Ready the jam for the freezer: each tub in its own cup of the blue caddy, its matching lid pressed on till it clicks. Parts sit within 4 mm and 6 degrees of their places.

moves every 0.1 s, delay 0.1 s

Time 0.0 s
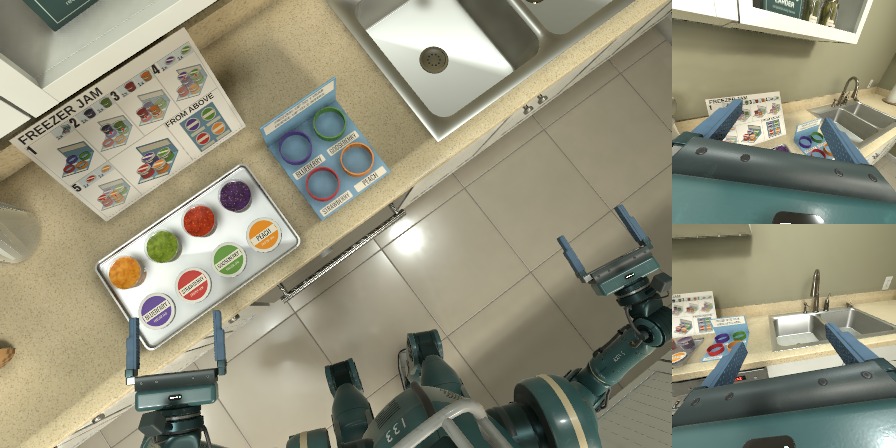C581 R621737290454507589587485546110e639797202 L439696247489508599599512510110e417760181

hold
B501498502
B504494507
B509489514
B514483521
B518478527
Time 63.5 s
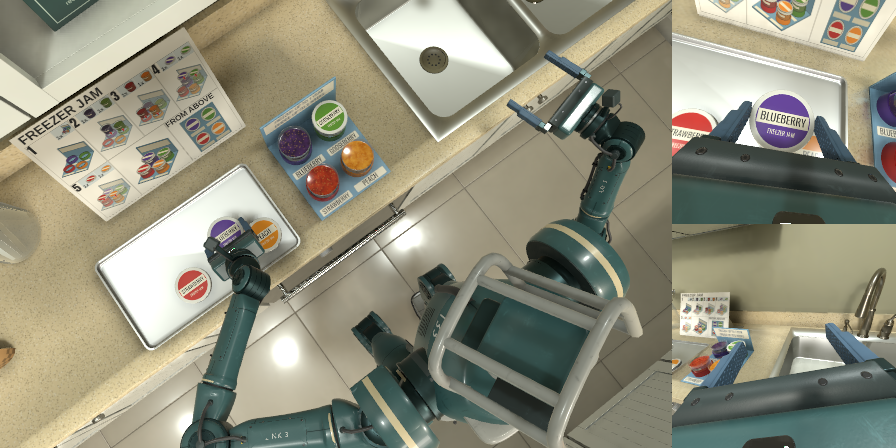C581 R596737363422507563561485577110e647797290 L437794293458572556580500560087e445736189

L536496537e499503547
L536497536e503505548
L535495536e506502548
L536496536
L536496537
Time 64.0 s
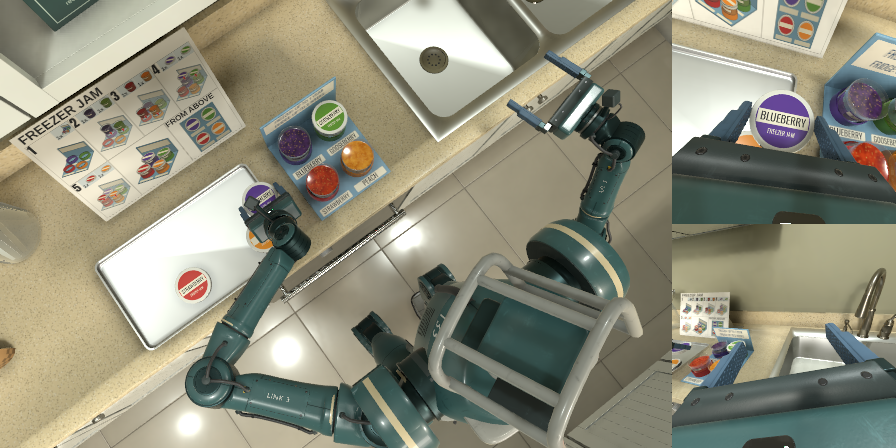C581 R596737363423507563561485577110e647797290 L457792314458572556580500560087e445737215

L536496537
L535497535e519500545
L533497533
L525497525
L516498516
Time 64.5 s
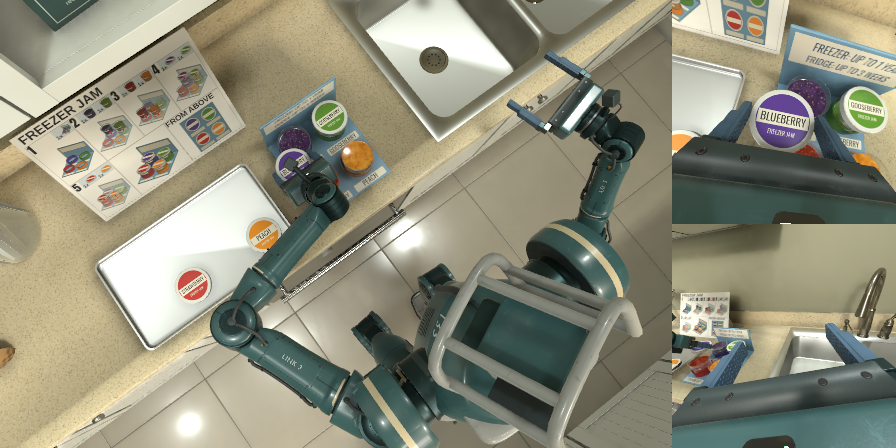C581 R596737363423507563561485577110e647797290 L475790333458572556580500560087e454738240

L507499508
hold
L500500500
hold
L500500500499500500500
hold
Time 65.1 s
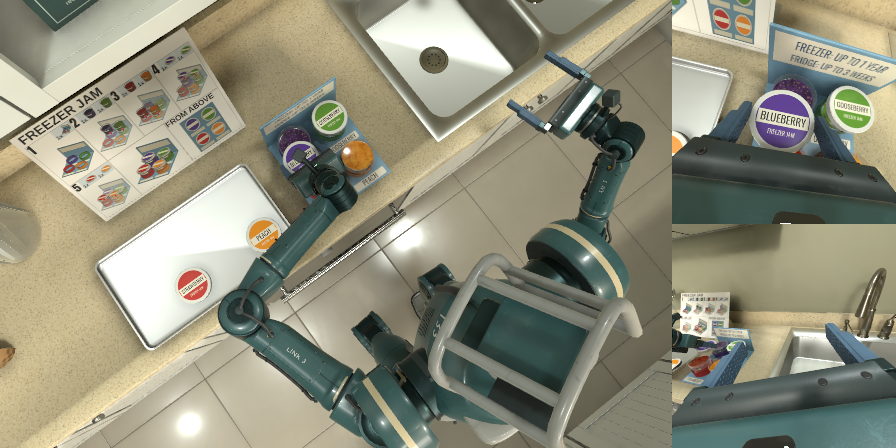C581 R596737363422507563561485578110e647797290 L478790336458572556580500559087e458739245

hold
hold
L496500509
L492500518
L491501524
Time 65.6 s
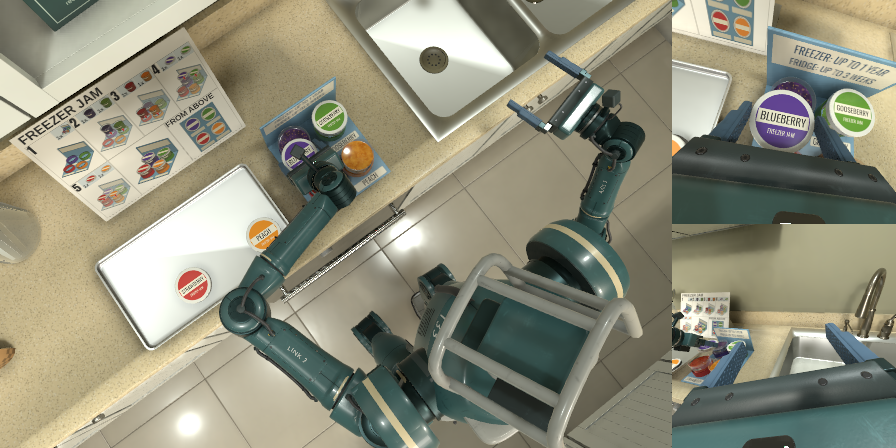C581 R596737363422507563561485578110e647797290 L477790339458572555580501560087e458739246

L491502524501500500500
L494505518
L496508510
L498509504
L500508501
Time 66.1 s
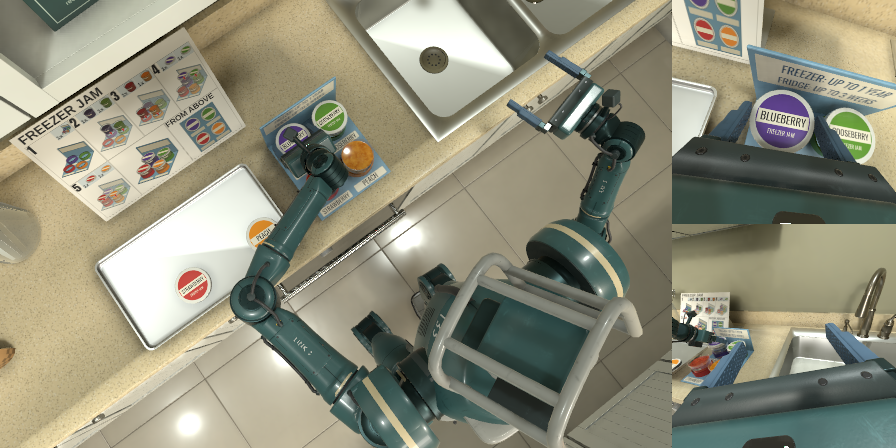C581 R596737363422507563561485577110e647797290 L473793348458572556580500560087e462740251

L500507500
L500506500
L500504500
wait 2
L500505500
L500508500
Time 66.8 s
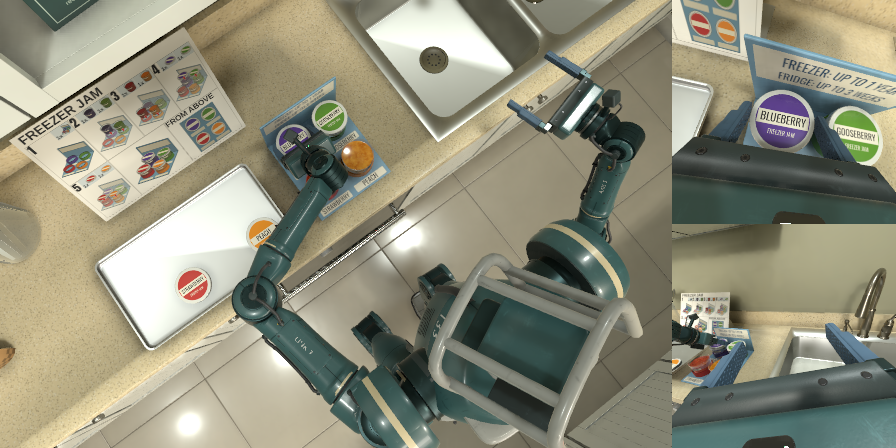C581 R596737363422507563561485578110e647797290 L473795348458571556580500559087e463742252

L500510500
L500513500499500499500
L500515500
L500516500
hold
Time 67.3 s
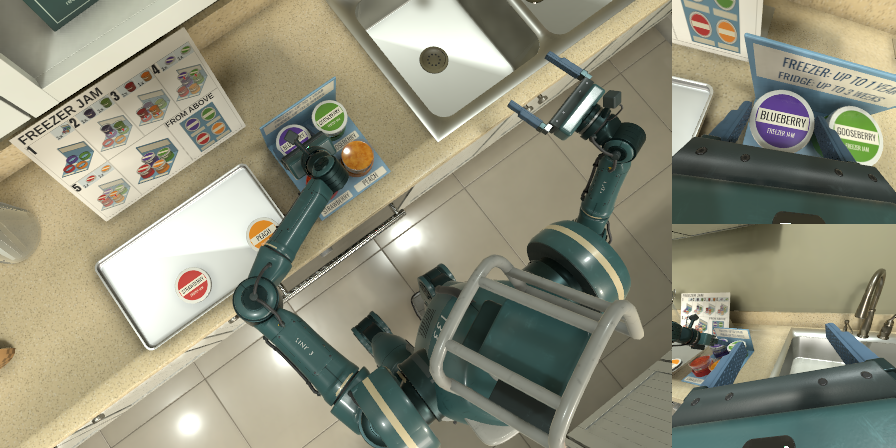C581 R596737363422507563561485577110e647797290 L473796348458570557580500560087e463743252

hold
L500508500
L500502500498500498510e499494500
L500500500498500498508e500495501
Le500498500
hold
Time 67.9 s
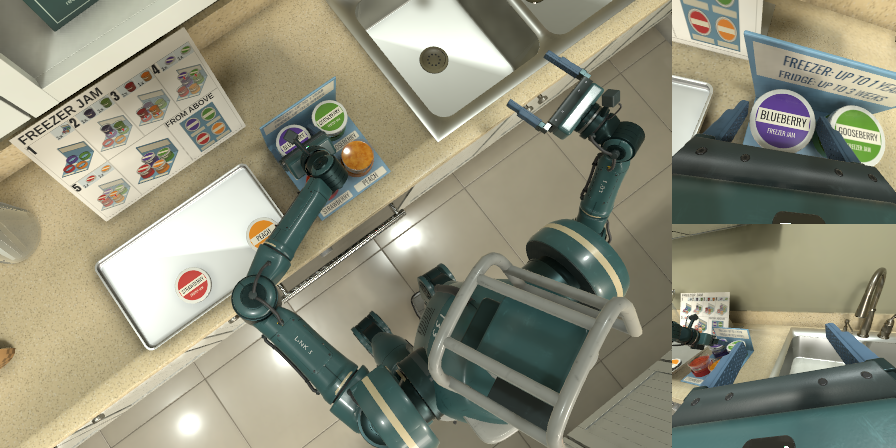C581 R596737363422507563561485578110e647797290 L473796348458572556580500560097e463742252

hold
hold
L501488498
L503478494
L502477488
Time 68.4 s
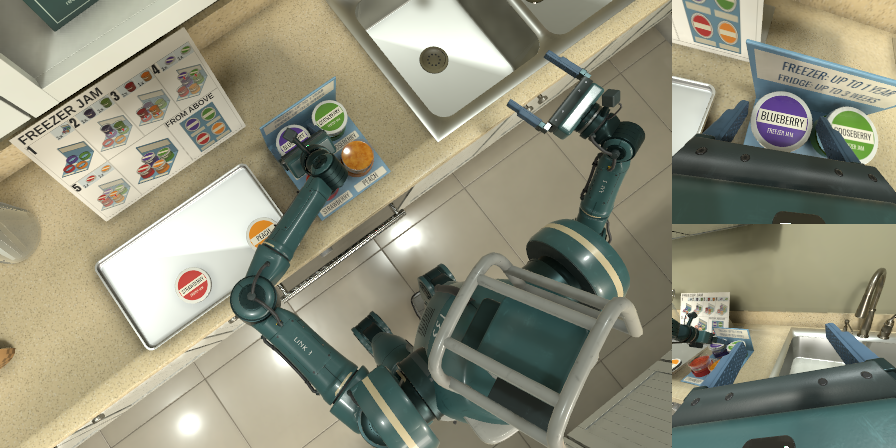C581 R596737363422507563561485578110e647797290 L474792348459572556580500560095e462741251

L498483481
L493493471
L489503462
L487508456499500500500
L486509454e479499459
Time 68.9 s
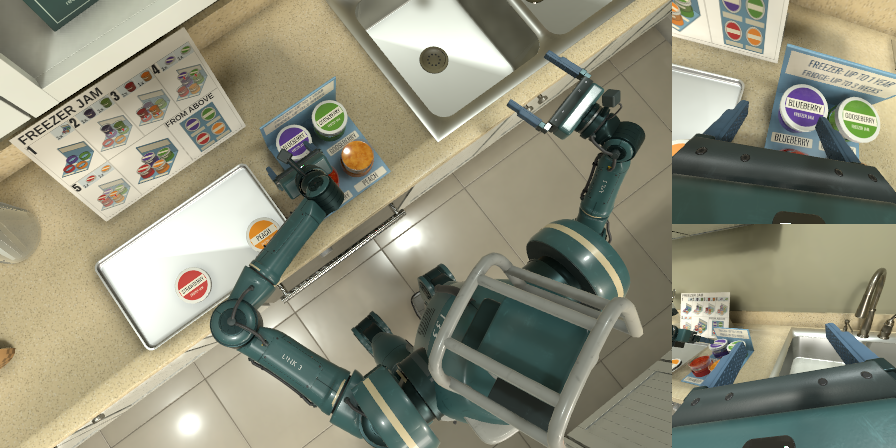C581 R596737363422507563561485578110e647797290 L471787332459572556580500559095e455737241

L486509453499500499500e482498458
L486509453498500499500
L486509453
L486509453
L487509455499500499500
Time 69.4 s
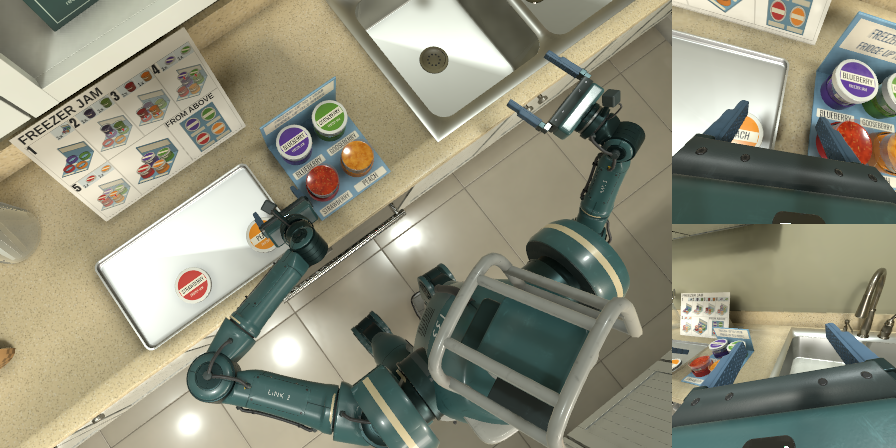C581 R596737363422507563561485578110e647797290 L463792306460573555581500559095e445738217

L488508458
L491506469499500500500e499496466
L494504480
L497502491
hold
